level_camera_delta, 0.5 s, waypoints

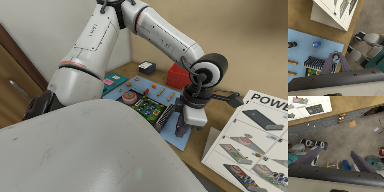R 396 223 -324, 0 100 0, 54 0 -84, 128. L 142 358 194, 1 100 0, -21 0 -98, 27. Base. Head 58 42. Camera 440, 0 67 74, 100 0 0

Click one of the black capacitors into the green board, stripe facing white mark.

R500500500 L452465549500433501474 B500500500 E499500
